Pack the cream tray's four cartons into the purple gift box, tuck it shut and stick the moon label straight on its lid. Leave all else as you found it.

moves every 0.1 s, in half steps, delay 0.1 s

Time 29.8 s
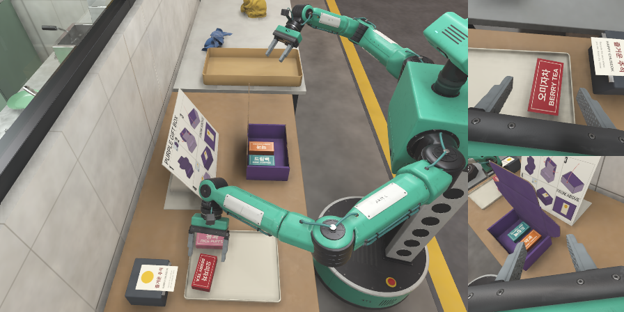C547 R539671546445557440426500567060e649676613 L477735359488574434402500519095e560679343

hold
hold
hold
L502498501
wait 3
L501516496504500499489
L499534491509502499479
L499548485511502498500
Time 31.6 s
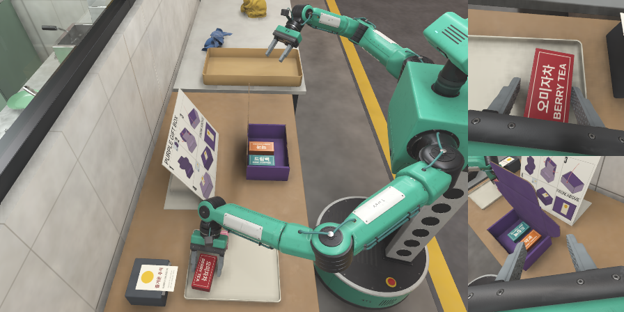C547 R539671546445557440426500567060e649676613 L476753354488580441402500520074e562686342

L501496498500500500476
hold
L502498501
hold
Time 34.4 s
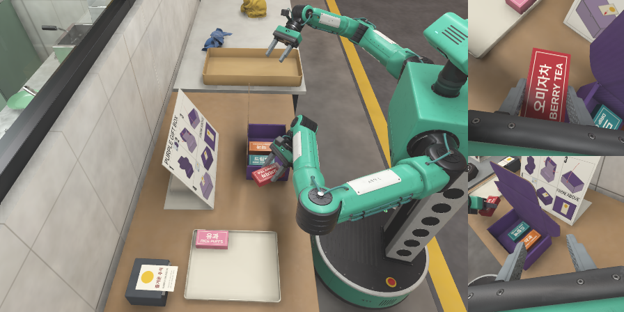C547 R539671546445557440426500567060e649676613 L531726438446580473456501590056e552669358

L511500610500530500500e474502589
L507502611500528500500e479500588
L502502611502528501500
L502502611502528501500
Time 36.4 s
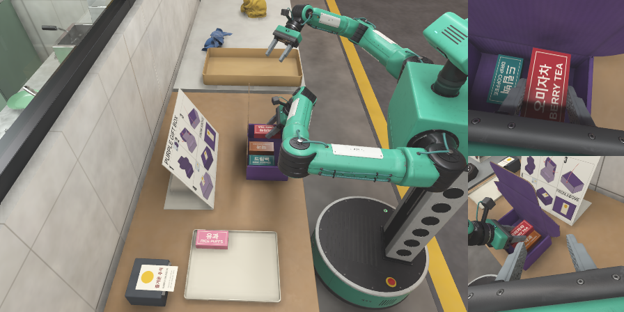C547 R539671546445557439426500567060e649676613 L533727494440580503506500600056e545668403

hold
L497514497
L492532497
L489552496
L486560497
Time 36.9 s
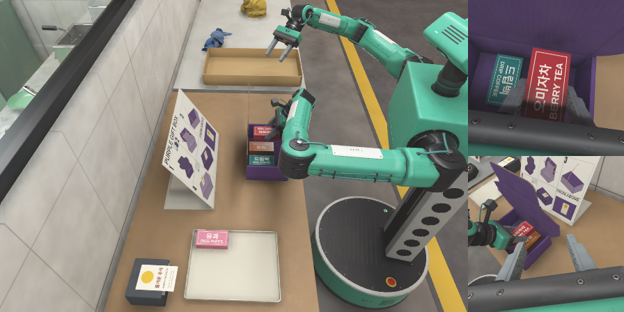C547 R539671546445557440426500567060e649676613 L532731494440580503506500600056e545670403

L486558497
L488548498
L492536497
L497526497502500501511
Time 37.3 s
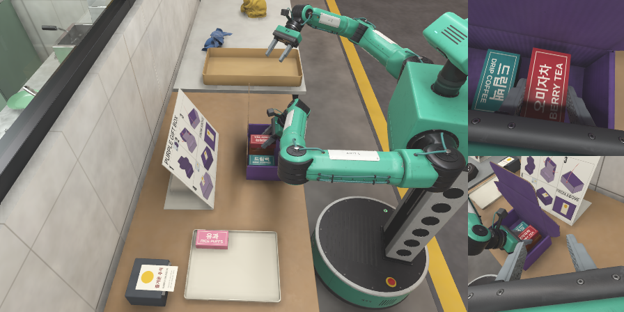C547 R539671546445557440426500567060e649676613 L529743494440580503505500600056e545677403

L501512498
hold
hold
L503494499
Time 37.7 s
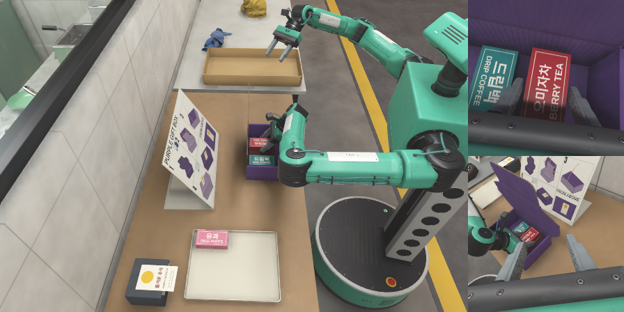C547 R539671546445557439426500567060e649676613 L529746494440580503505500600067e545680403

L503474499e499482502
L504448495
L504422482
L505412463499500502500
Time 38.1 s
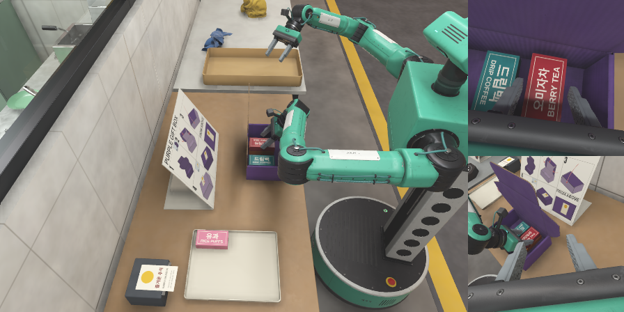C547 R539671546445557439426500567060e649675613 L529739494440580504506500600067e545676403

L499430432
L497462403499500504500e503472410
L495484390501500504500e509480393
L496490388501500504500
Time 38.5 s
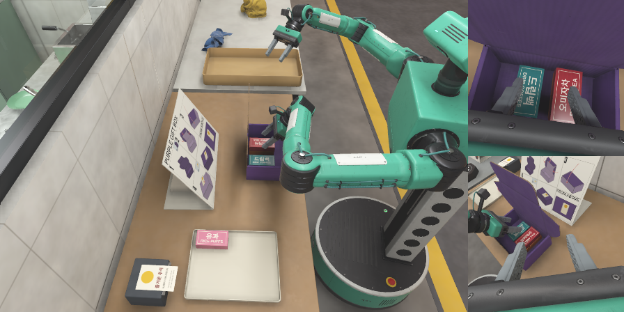C547 R539671546445557439426500567060e649675613 L529727479438579503506500600067e545668389

L494492387499498504500
L494488387501498504500
L493492385501500504500e538494388
L490494386501500504500e546494391
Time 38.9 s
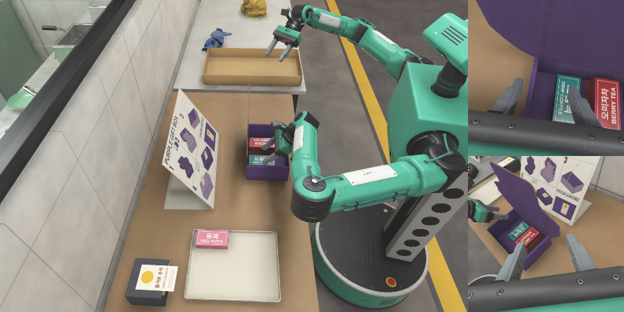C547 R539671546445557439426500567060e649676613 L527726456436577504505499600067e550667366

L483496388499498504500e552498393
L474500390499500504504e559506396
L464502393500500506500e565506398
L457504395500500506508e566512411
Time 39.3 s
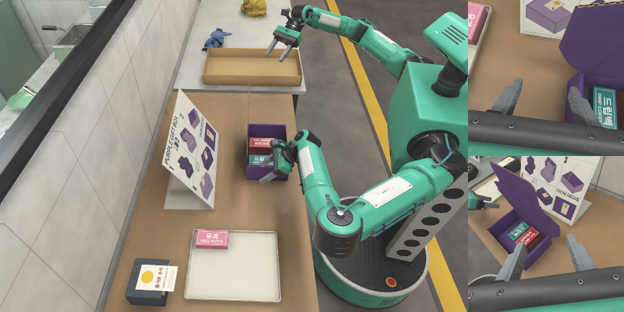C547 R539671546445557439426500567060e649676613 L524725436434575503505500600068e561666342

L450506399501500504500e567514422
Re494500498 L441508404501500504505e559508436
L435512408501498504500
L434514412500498506505
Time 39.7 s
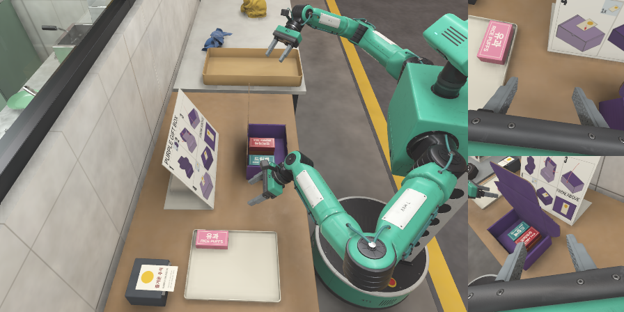C547 R539671546445557440426500567060e648676613 L513727415431573504506500600081e574668325

L431518413
L431512415501500504505
L430512417501500504500e526502480
L435512421500500506500e518504485
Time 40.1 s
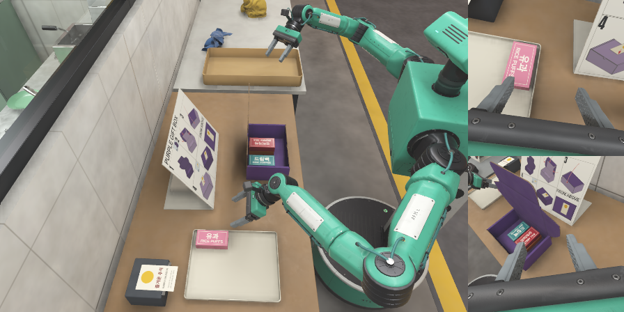C547 R539671546445557440426500567060e649676613 L496731395429570504505500600091e583671317

L449508437e512502491
L467504456
L483500477499500502500
L496500492499500502503
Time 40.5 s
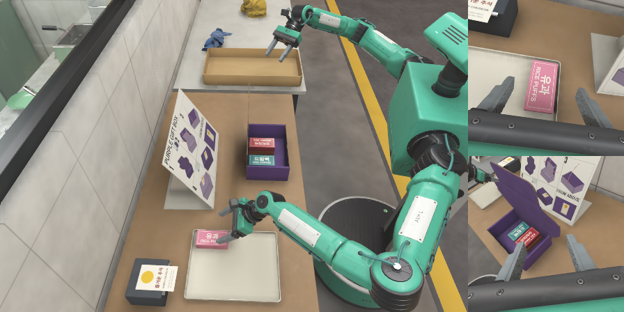C547 R539671546445557440426500567060e649676613 L486733384427569504505500600091e586671314

L502498501
hold
hold
hold
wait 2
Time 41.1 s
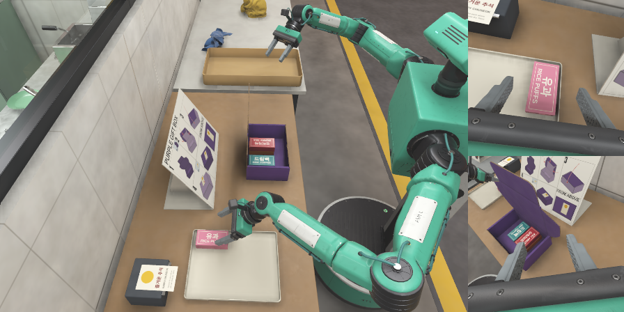C547 R539671546445557440426500567060e649676613 L486733383427568503505500600094e586671314

L502498501
L503498503
hold
L502498501
hold
L500500500500500500493
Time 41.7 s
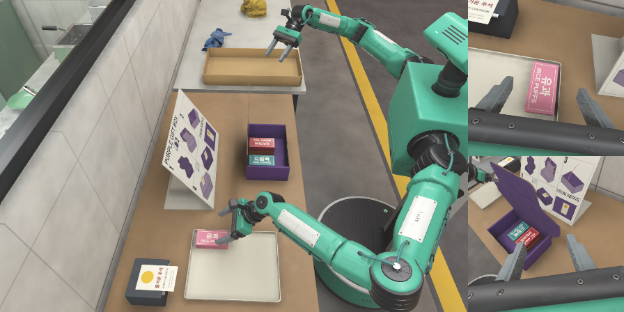C547 R539671546445557440426500567060e649676613 L486733384427568503505500600094e586671314

L489512500
L478528501500500500487
L470542502
L468548501
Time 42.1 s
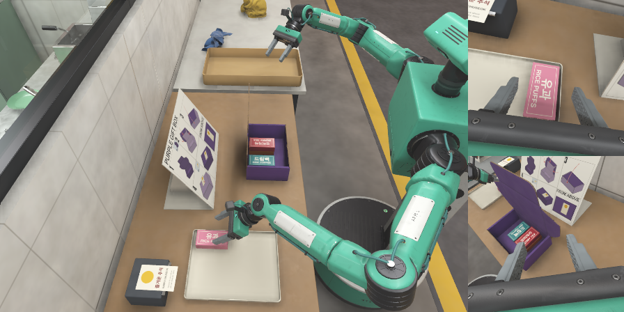C547 R539671546445557440426500567060e649676613 L482737384427568503505500600080e584672316

L474544501
L481538499e479508518
L487532500
L489526500
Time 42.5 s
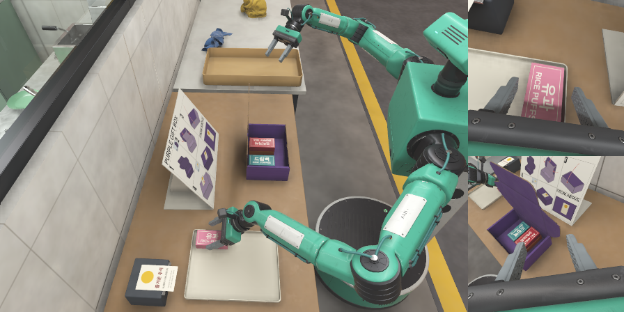C547 R539671546445557440426500567060e649676613 L477747384427568503505500600080e579675320

L494516500
hold
hold
L504496499500500500470
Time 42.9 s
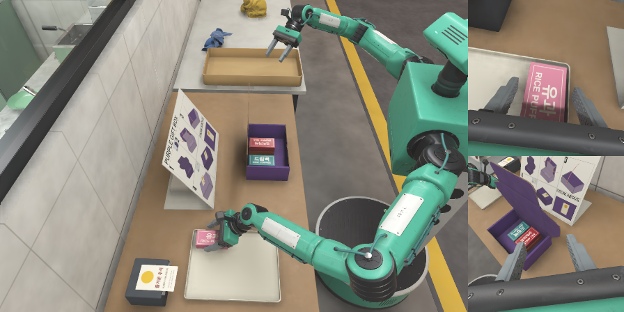C547 R539671546445557440426500567060e649676613 L475750384427568503505500600080e577676322

hold
L502498501
hold
L502494501
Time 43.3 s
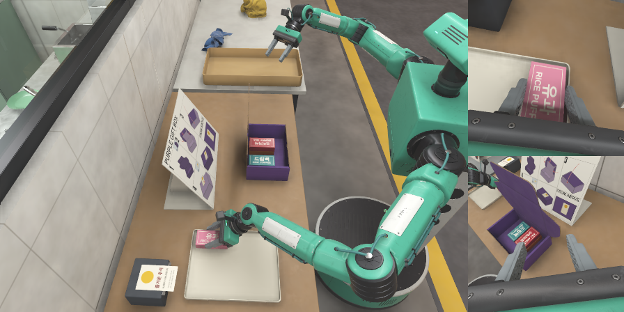C547 R539671546445557440426500567060e649676613 L476750384427568503505500600056e577676322

L502474501
L503448503502500501492
L514422514e508474490
L528410529e508470495
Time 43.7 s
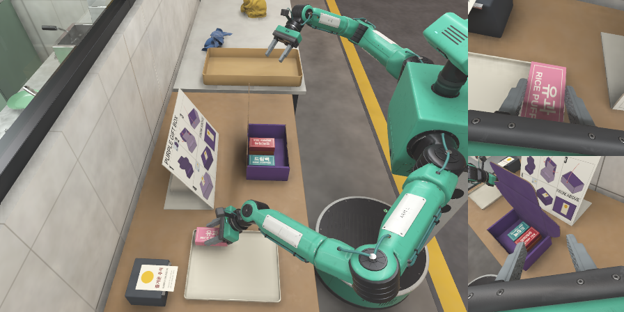C547 R539671546445557440426500567060e649676613 L476743385427568504505500600055e578675321

L544420550500500500504e503474497
L558442568e494486506
L568458578e484488515
L574470578e481490518
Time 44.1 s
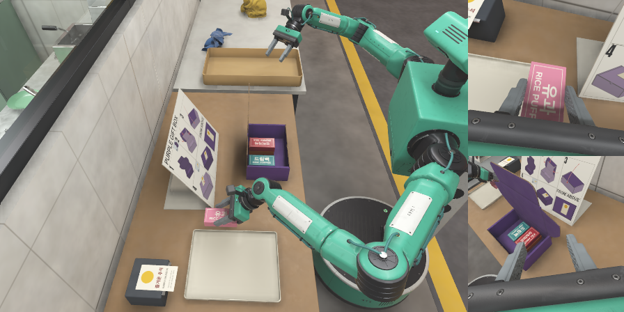C547 R539671546445557440426500567060e649676613 L486728396427568504505500600055e580669320

L579476575e477492522
L585482571e477494523
L591490567
L592494563
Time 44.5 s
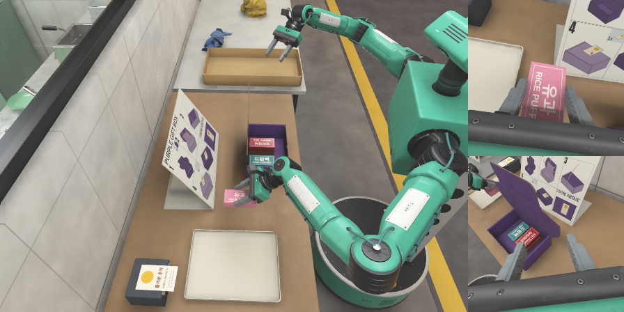C547 R539671546445557440426500567060e649675613 L503724411427568504505500600055e576667323

L589496566498500499500
L582500572e450498556
L569502587e436496577
L552502598e429498596
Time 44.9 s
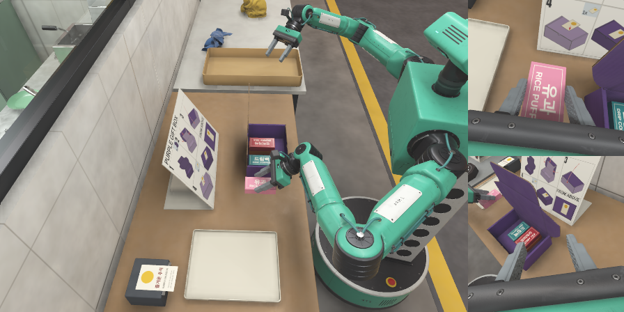C547 R539671546445557440426500567060e649676613 L520724425427568503505500600055e569668330

Re498498499 L532500605e428496610
L518500609e434502617
L511500610e442502617
L509504610e452506615
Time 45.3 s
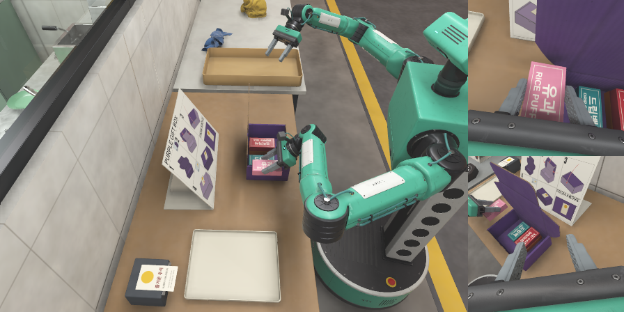C547 R539671546445557440426500567060e649675613 L526724447427568503505501600055e555667352

L507500609e462506612
L507500603e471508609
L507500581e481508587
L506498555502502501500e490502556
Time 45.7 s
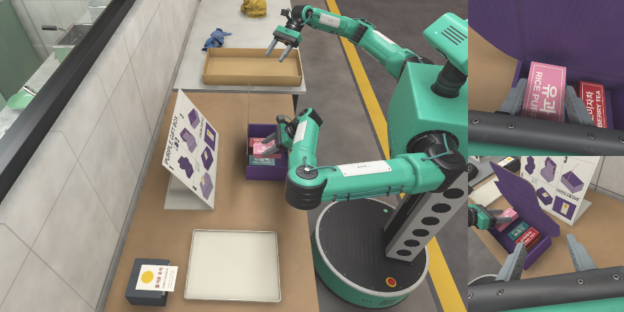C547 R539671546445557439426500567060e649676613 L528725469427568503505501600055e547668376

L504500525e497506526
L502498505e499502508
Le500500500
hold
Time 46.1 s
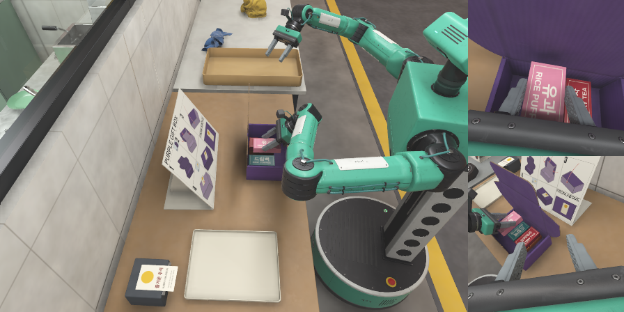C547 R539670546445557439426500567060e649676613 L528725474427568504506500600055e546669384

hold
hold
hold
L501498496
hold
